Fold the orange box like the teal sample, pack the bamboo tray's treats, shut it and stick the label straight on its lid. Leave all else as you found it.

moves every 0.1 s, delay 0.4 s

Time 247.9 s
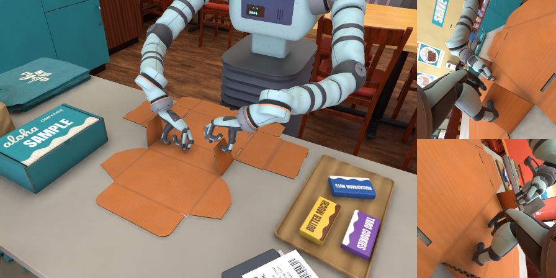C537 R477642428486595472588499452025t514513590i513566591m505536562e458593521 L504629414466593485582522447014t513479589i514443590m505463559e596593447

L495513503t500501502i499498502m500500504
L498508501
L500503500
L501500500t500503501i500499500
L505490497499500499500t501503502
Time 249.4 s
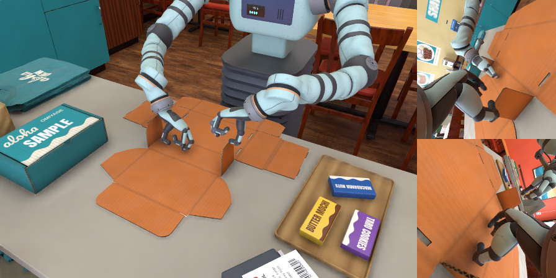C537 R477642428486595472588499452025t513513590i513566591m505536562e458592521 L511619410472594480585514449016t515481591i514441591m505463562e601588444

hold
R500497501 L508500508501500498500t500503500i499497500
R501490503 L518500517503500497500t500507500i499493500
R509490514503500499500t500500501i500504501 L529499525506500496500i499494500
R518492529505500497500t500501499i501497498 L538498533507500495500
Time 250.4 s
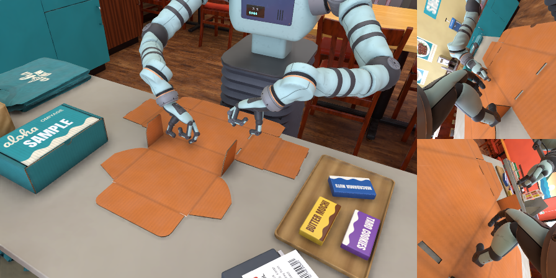C537 R482639436488597477588500452028t513512591i513569593m505536562e454593526 L525619422479597488586512451025t514487591i513435591m505463562e616588445

R527497547509499495500 L533520530506500496500
R524497542508500496500 L527523525505500496500
R520500534507500496500 L520525519504501497500
R511511520 L511524511
R503521507 L503520504
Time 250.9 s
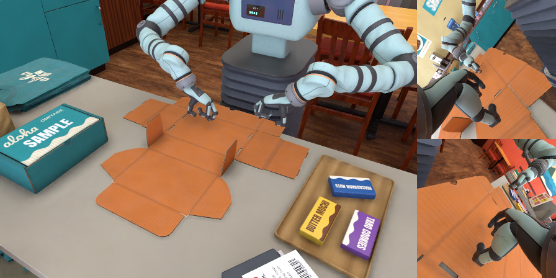C537 R497637463496600492588500452025t513513590i513566591m505536562e446595540 L546627441488599500587511452026t513487591i513435591m505463562e637588452

R500516501 L500511501
R500505501
L500500500
Ri500500501
hold
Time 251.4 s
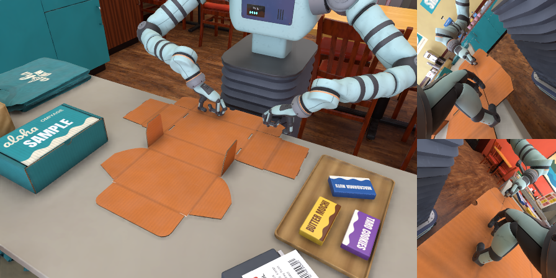C537 R504642475500600500588500452025t514513590i514565591m505536562e445598546 L553639448491599505587511452026t513487591i513435591m505463562e644592458

Ri500500502 L499503501
L498508501500499500500
L497506501
R499505501 L498501501
L497500502
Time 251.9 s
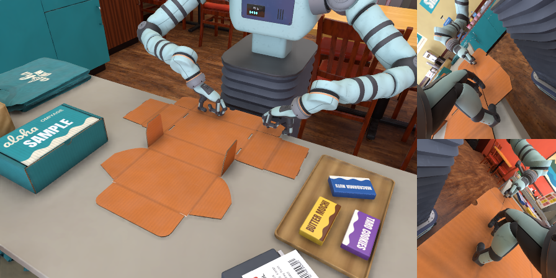C537 R504642475500600500588500452025t513513590i513566590m505536562e445598546 L553640448491599505587511452026t513487591i513435591m505463562e643593458

Rt500500501 L496500503
Ri500500502
L498499502501500501500
L498497502504500506500t501498500
L499494501506500511500
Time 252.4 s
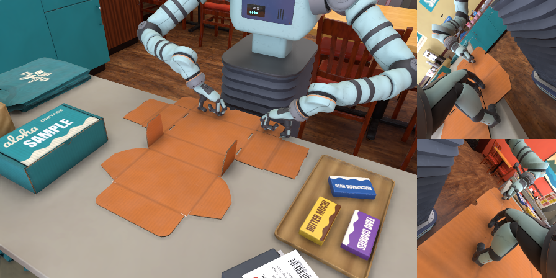C537 R504642475500600500588500452025t513513590i513565591m505536562e445598546 L552642449491599505588510453026t513487591i513435591m505463562e642595459

L500491501507500513500
Ri499501503 L499488501507500512500t500497499
R499505501 L497486502504500508500
L495484504502500504500t500496498
Rt499501501 L491481506500500500500t500495498
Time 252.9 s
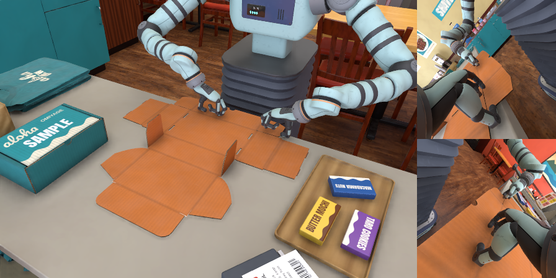C537 R504642475500600500588500452025t513513590i513565591m505536562e445598546 L551641449480597511586522454027t513489591i513435591m505463562e643596461

Ri499503502 L486479508499500497500
Ri499504502 L481479511498500496500t500495498
Rt500501500i499506502 L477482514497501495500t499499500i500502500
L474489516498501495500t499496500i501504499
Ri499506502 L473497516499500496500i501505499m500500498
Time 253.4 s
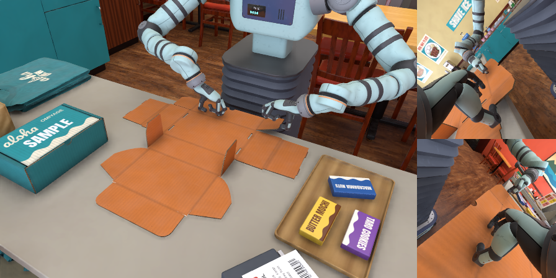C537 R504642475500600500588500452024t513513591i514563591m505536562e445598546 L550632450472595515584531455026t514488590i513435591m505463562e645596462

Ri499507503 L473506516499500497500t500496500i501505499
L474513515t500496501i500505499m500500497
Ri499507503 L477518513501500502500t500499502i500506499
L479514512502500504500t501497500i501505499m500500498
Rt500499501 L483513511502500504500t500499500i500502500
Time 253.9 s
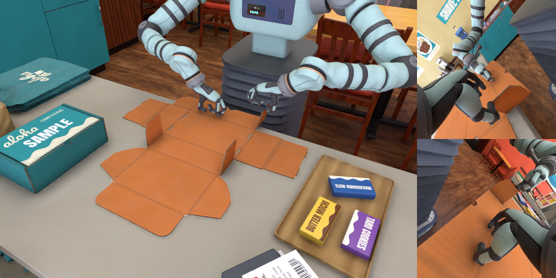C537 R504642475500600499588499452023t513514590i514564591m505536562e445598546 L538624456481598510586521454017t514481588i514439591m505463561e637591453

Ri498507503 L486516509502500504500t500498500i500502501
Rt500498501i498508503 L490517506501500503500t500498500m500500501
Rt500498502 L493516505t500501501i499498501m500500504
L496512503
Ri498509504 L498507501e496507505
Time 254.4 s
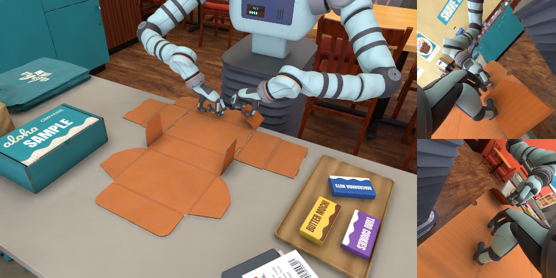C537 R503642475501600499588499452023t513514590i514564591m505536562e445598547 L526633463478597512585525454011t514477589i515445590m505463558e626599454

Rt500497502 L499503501t501502501
L501500500
Rt501497501i498509503 L505490498500500499500t501502502
R500504500i498510503 L510478494499500498500t501502502
R500497500 L517474490498500497500
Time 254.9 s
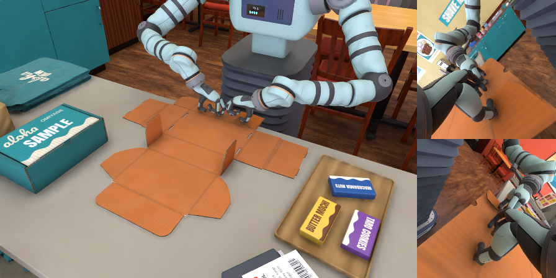C537 R503642475500600499588499452023t513514590i513564591m505536562e445598546 L523639464476596513585527454012t514477589i514443591m505463562e623605458

R498490502t501497501 L521475489497500495500t500504501i500497500
R486489508500500500500t500499500 L519469491496500492500t499507501i499494500
R472491517499500499500t500501499i501496498 L511465495495500491500t499502499i500497500
R463494523498500497500i501492497 L492479506495500490500t498505499i499494500
R459495525498500495500 L477501515495500489500t499503499
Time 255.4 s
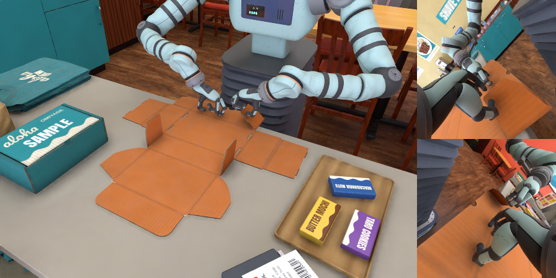C537 R503641475500600500588500452029t514512591i512571594m505536562e444597546 L528631461480597510586523454013t515479591i514443591m505463562e627600455

R457496525498500495500i501496499 L477522514496501492500
R460497523497500496500 L486535508497500496500
R474502516 L495538504e492525513
R488507508500500499500 L501535502
R496506503 L502527500
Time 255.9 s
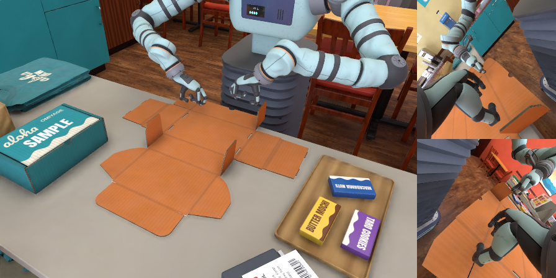C537 R485637485506600497588493452026t514513591i513567592m505536562e437591561 L527623462498600501588503453024t513486591i513436591m505463562e621587446

L501519500
L501510501
hold
hold
Li500499502
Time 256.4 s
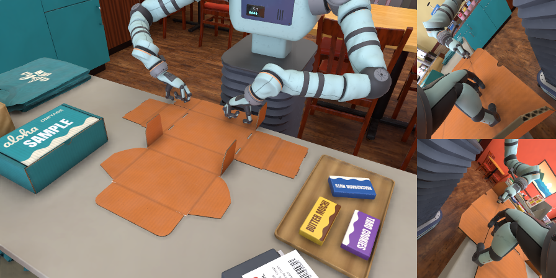C537 R475639491509599495587489453026t514513591i513566592m505536562e435589572 L524642463500600500588500453025t513486591i513435591m505463562e616598451

Lt501501501
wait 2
R501499499
hold
R500499500 L501505500i499498503
Lt500502501
hold
R500502500
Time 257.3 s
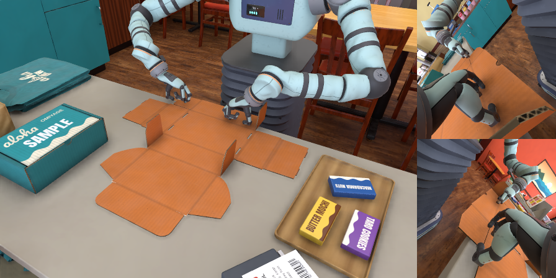C537 R475640490509599495587489453026t514513591i513566592m505536562e435589571 L524642463500600500588500453025t513486590i513435590m505463562e616599451

R500507500 Lt501501501
R501507500 Li499496503
R502503500
R503500499
R504500498t500501500 Li499495503
R503500498 L501505500500500499500
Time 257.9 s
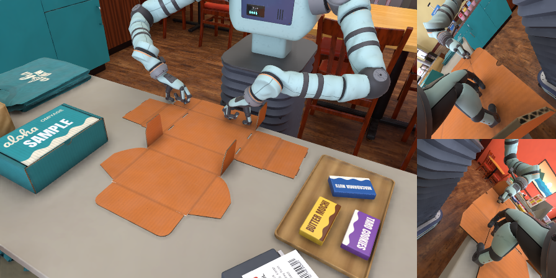C537 R475641490509599495587489453026t514513591i513566592m505536562e435590571 L524642464499600500588500453025t513487590i513436591m505463562e616599451

hold
R502498500498499496500 Li499494503
R501495500495499491500
R500492500493500488500
R500490500493501487500t500502500 Li499493503
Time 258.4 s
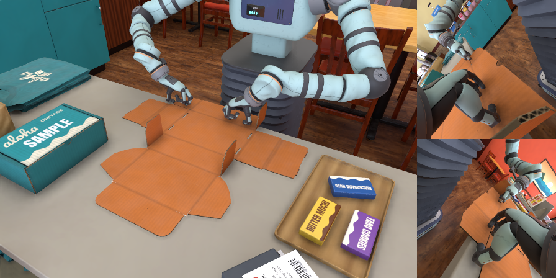C537 R476642490509599495587490453026t514512590i513566592m505536562e435591571 L524642464499600500588500453025t513487590i513436591m505463562e616599451

R502488499494500490500
R504485498497500494500t499503499
R507482497499500498500 Li499492503
R511479495501500501500 Lt501500501
R516479491502500503500t499505499 Li498491503
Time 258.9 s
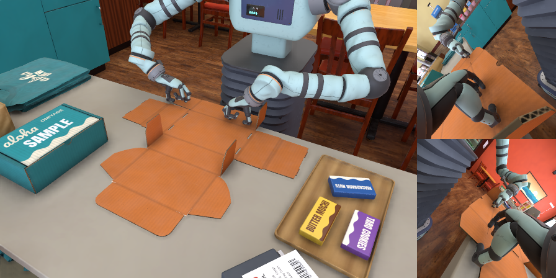C537 R476639490525596487584472454027t514512591i513566592m505536562e437593575 L524642464499600500588500453025t513487590i514436591m505463562e616599451

R520480489503500505500t500504499
R524485487503500505500t499503499i500498499
R527492485502500504500t500505500i500495499m500500499 Li498491503
R528500485502499503500t500503500m500500498
R526503486501500502500t500503500 Li498491503
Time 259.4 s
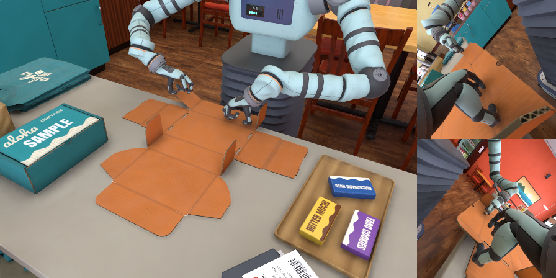C537 R479630488526595486584470455026t514512590i513566592m505536562e435590573 L524642463500600500588500453025t513487590i514436591m505463562e616599451

R523507488t500504500i500497500m500500498 Li498491503
R521510489499500498500t501505499i501496499m500500498
R519513490498500496500t501503500i500498500 Li498491503
R516516492497500496500t501503500i500498500 Lt501502501
R513517494498500497500i500498500 Li498490503
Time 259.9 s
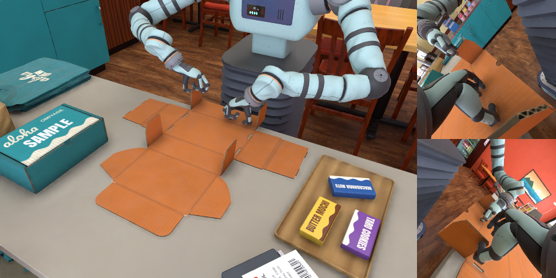C537 R493627481519598490586479454020t513516590i514561591m505537560e436589561 L524642463499600500588501452025t513486590i513435591m505463562e616599451

R509516495t500503500i500497500
R506514496t501504499i501496499
R503510498t501505499i501496499
R501505500t501505499i501495499
Rt500498502i499502502m500500504
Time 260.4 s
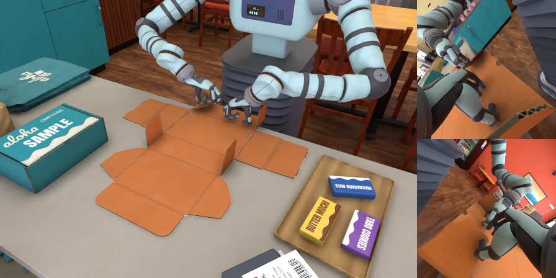C537 R503635476524596487585473455014t514521590i514558591m505537559e442598556 L524642463499600500588501452025t513486590i513435591m505463562e616599451

R498494502i499504502
R494483504500500501500t500495503m500500503 Lt501502501
R487475508501500503500 Lt501503501
R480475512503500504500t500497501
R476472513504500505500t500496500i500502500
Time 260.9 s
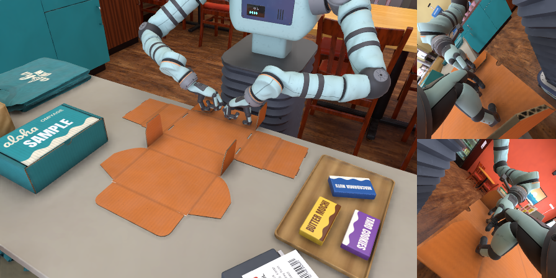C537 R504639475524596487585473454006t514525589i515553590m505536559e444601555 L524642463499600500588501453025t513486590i513435591m505463562e616599451

R475464514504500507500t500498499
R481468511503500506500t500500499 Li498491503
R491484505502499503500
R498495501
hold
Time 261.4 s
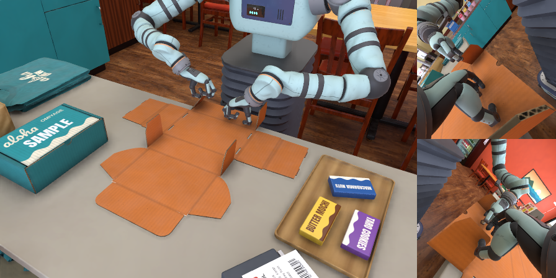C537 R496627479518598490586480453014t514520592i514557592m505536562e436590558 L524642463499600500588501453026t513487591i513434591m505463562e616599451

hold
hold
Li498492504
R499494500t499495500i499506500 L501501500
R498483500t499493500i499507500 L501493500
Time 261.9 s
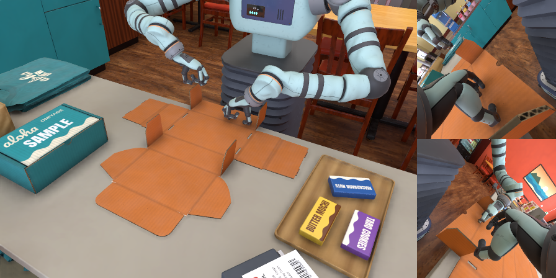C537 R490619482512599493587486453015t514520591i514559592m505536562e432582559 L524642463499600500588501453026t513487591i513434591m505463562e616599451

R487479498 L494490495t500501500
R467484495501500501500 L482491486t499499499i500500499
R454491493t500499500 L472493477t499498499i501507497
R451495492501500502500 L465493471
R450498492 L464494470i501505498
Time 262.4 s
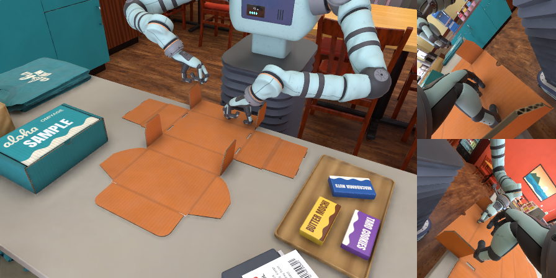C537 R490616482512599493587486453021t513516591i514563592m505536562e432580559 L524641463500600500588500453030t514489591i512429595m505463562e616598451

R450500492501501502500 L468494474
R453506494501501502500 L478502482
R457516499 L492517492
R464527504500500502500 L500519499
R475535508 L502509501
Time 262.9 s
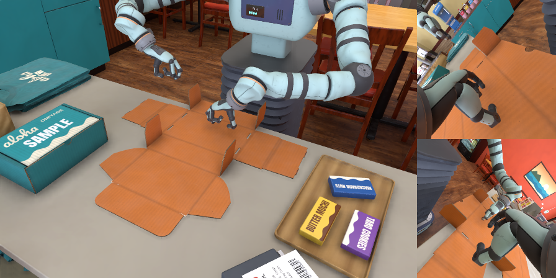C537 R466612477510599495588489453025t513513591i513566592m505536562e430574560 L509638450501600500588500452027t513487590i513433592m505463562e600593447

R485539508 Lt501500500
R491538505 Li500500501
R496532502
R500525501
R501515500 Lt502500501
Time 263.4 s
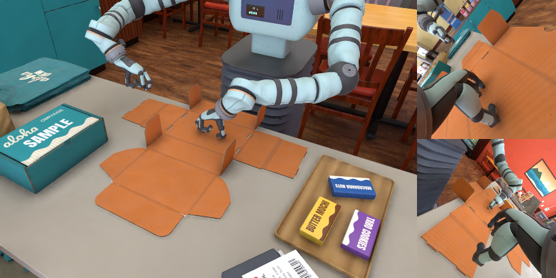C537 R444623477509600496588490453025t513513591i513566592m505536562e431578559 L503642445500600500588500453026t513487590i513434591m505463562e593594449

R501506500 Li500500502
hold
hold
hold
R500504499
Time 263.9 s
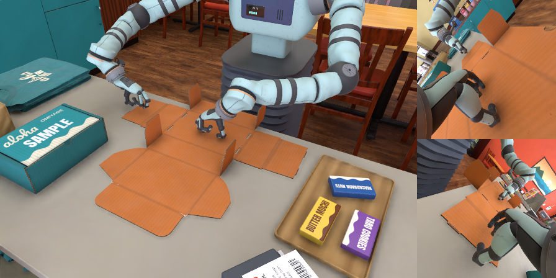C537 R441639479508600496588491453025t513513591i513566592m505536562e434586558 L503642445500600500588500453026t513487590i513435591m505463562e593594449

R500509499
R501506499
R502501499
R504500498 Li499500503
R505499497
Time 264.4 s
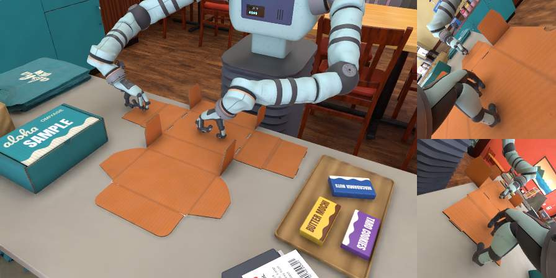C537 R441641478508600496588491453025t513513591i513566592m505536562e434586558 L503642445500600500588500453026t513487590i513435591m505463562e593594449

R505499498500499500500
R504499498500499499500
R503497499497500494500t499502500 Li499498503
R502495499493500488500 Lt500500501
R502493499492500487500t499503499 Li499497502
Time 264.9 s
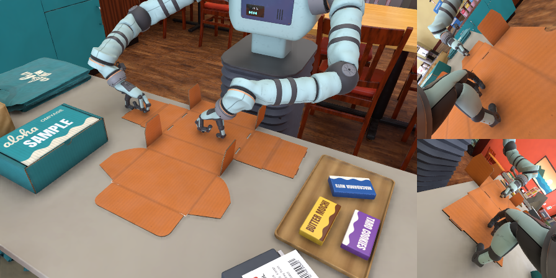C537 R442642478508600496588491453026t514512591i513566592m505536562e435587557 L502642445499600500588500453025t514487590i513436591m505463562e592594449

R502492499493500488500 Li499496502
R503490499495500490500t499504499
R504487498496500493500t499505498 Li499495502
R506485496
R509483495t500506498
